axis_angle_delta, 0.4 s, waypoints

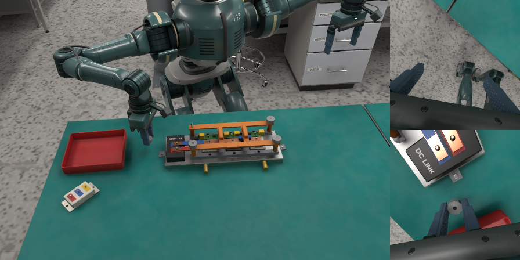R 360 -377 56, 0 1 -100, 79 -61 -1, 24. L 360 340 198, 0 -1 -100, 8 -100 1, 110. Base. Camera 1143 -520 780, -69 27 -67, 40 92 -4

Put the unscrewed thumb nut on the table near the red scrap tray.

right position: -0.3 -1.6 -3.6; rotation: -0.02 0.00 -1.00 19.9; gripper: 1.9
left position: 0.0 0.0 0.0
